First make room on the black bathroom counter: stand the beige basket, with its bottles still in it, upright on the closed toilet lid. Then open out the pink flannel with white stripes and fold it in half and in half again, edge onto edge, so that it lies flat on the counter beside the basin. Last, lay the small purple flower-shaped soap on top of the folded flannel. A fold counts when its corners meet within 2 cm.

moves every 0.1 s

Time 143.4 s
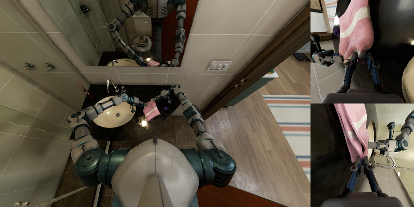C562 R497709371412536470466407489005e562661313 L476716358571570503430571497034e388648299 E500562

L501498499500500501500
R500496497
hold
L501498499
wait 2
R501497496 L502498499
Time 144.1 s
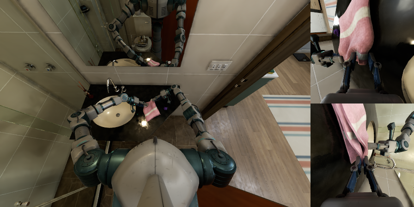C562 R496709370412536469466407488005e562661313 L476715358571571503429571497034e388647299 E500562

R501497495
hold
hold
hold
R499497497 L494491498500500500504
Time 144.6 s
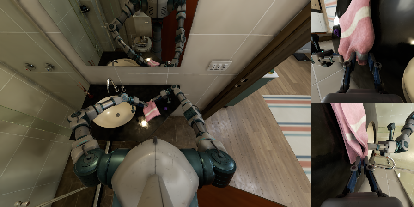C562 R496708370412536469466407488005e563661313 L476715358571571503429571497034e388647299 E500562

R498496496 L487484498500500500506
R497496494 L483482497
R496496493500499501500 L480484495500499501500
R494496493 L479487493500498503500
R493496493500498501500 L478489492500498504500
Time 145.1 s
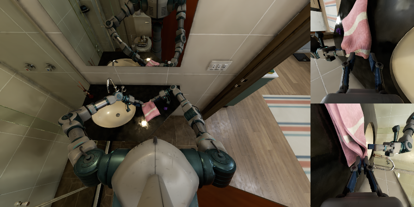C562 R493707368412536468466407488005e564663312 L466708356569572505428569496040e380642294 E500562

R493496493500498502500 L478490491499498503500
R492496493500498502500 L478490492499497503500
R493496493500498501500 L480491492500497503500
R495496494 L483492493500498503500e491488493
L491494496e496493498
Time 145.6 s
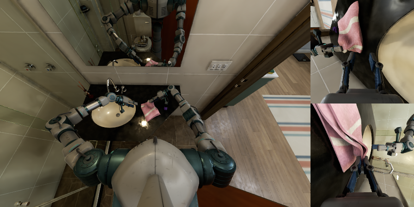C562 R489707366413535465468406487005e562663312 L454704353564576508424565491040e373635287 E500562

R501498497500499501500
L502499499
hold
R502498498500500500500
R506499500500501498500
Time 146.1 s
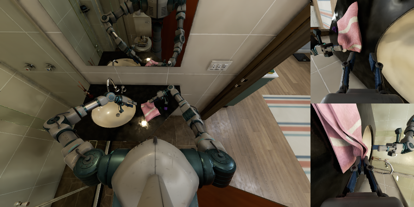C562 R489706365413534464468406487005e562663312 L454703353564576507424565491040e373635287 E500562

R510501503501501497500
R510502503502500497500
R507503502502500496500
R504505500502501496500
R502506499502501496500
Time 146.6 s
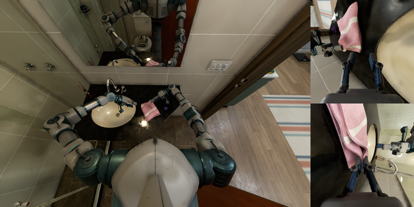C562 R493709367415541466462409485005e563662312 L454703353564576507424565491040e373635287 E500562

R501506498501501497500
R501505498501500497500
R501503498501500498500
hold
hold
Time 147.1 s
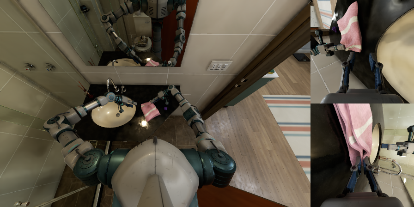C562 R493712368417545467458411484005e562662312 L453703353564576507424565491040e373635287 E500562

hold
R505498498
R508499499
hold
hold
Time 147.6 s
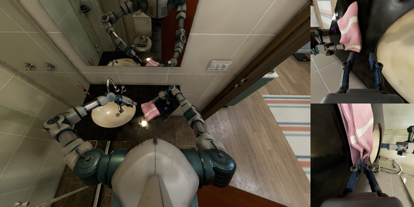C562 R495712368417545467458411484005e563662312 L453703353564576507424565491040e372635287 E500562

hold
hold
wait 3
R501498499500500500516
hold
hold
